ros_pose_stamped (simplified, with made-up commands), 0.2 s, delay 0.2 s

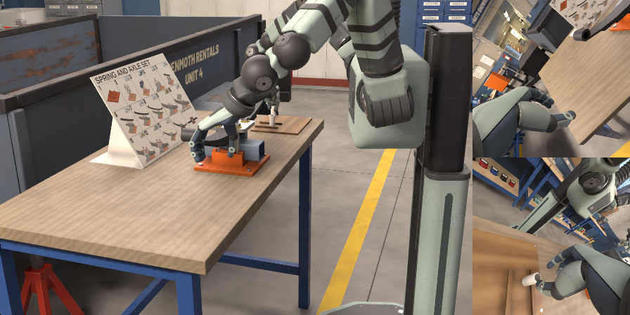R 353 -449 880, -1 3 -100, -50 86 3, 16, tips 13 19 104, 13 60 105, 5 36 62, -8 34 55. L 433 379 998, 0 0 -100, -97 25 0, 40, tips 37 -22 103, 17 -75 105, 6 -75 107, -11 -74 102. Base. Camera 278 1467 1388, 10 -94 -34, -99 -10 -3
right_pose: {position: {x: 0.3534, y: -0.4489, z: 0.8797}, orientation: {x: 0.261, y: -0.965, z: -0.015, w: 0.003}}
right_gripper: {position: 0.0159}
right_thumb: {thumb_x: 0.0126, thumb_y: 0.0195, thumb_z: 0.1040}
right_index: {index_x: 0.0130, index_y: 0.0597, index_z: 0.1048}
right_middle: {middle_x: 0.0053, middle_y: 0.0363, middle_z: 0.0621}
right_ring: {ring_x: -0.0084, ring_y: 0.0338, ring_z: 0.0554}
left_pose: {position: {x: 0.4331, y: 0.3791, z: 0.9983}, orientation: {x: 0.612, y: -0.791, z: 0.002, w: 0.001}}
left_gripper: {position: 0.0401}
left_thumb: {thumb_x: 0.0366, thumb_y: -0.0220, thumb_z: 0.1030}
left_index: {index_x: 0.0166, index_y: -0.0748, index_z: 0.1052}
left_middle: {middle_x: 0.0057, middle_y: -0.0745, middle_z: 0.1068}
left_ring: {ring_x: -0.0113, ring_y: -0.0741, ring_z: 0.1025}
base: {forward: 0.0000, left: 0.0000, turn_left: 0.000}

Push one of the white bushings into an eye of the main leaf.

right_pose: {position: {x: 0.3539, y: -0.4488, z: 0.8717}, orientation: {x: 0.257, y: -0.966, z: -0.015, w: 0.004}}
right_gripper: {position: 0.0181}
right_thumb: {thumb_x: 0.0126, thumb_y: 0.0175, thumb_z: 0.1040}
right_index: {index_x: 0.0130, index_y: 0.0607, index_z: 0.1048}
right_middle: {middle_x: 0.0053, middle_y: 0.0365, middle_z: 0.0619}
right_ring: {ring_x: -0.0084, ring_y: 0.0340, ring_z: 0.0550}
left_pose: {position: {x: 0.4330, y: 0.3793, z: 0.9983}, orientation: {x: 0.612, y: -0.791, z: 0.002, w: 0.001}}
left_gripper: {position: 0.0399}
left_thumb: {thumb_x: 0.0367, thumb_y: -0.0219, thumb_z: 0.1029}
left_index: {index_x: 0.0162, index_y: -0.0740, index_z: 0.1051}
left_middle: {middle_x: 0.0060, middle_y: -0.0736, middle_z: 0.1066}
left_ring: {ring_x: -0.0112, ring_y: -0.0747, ring_z: 0.1025}
base: {forward: 0.0001, left: 0.0001, turn_left: 0.000}
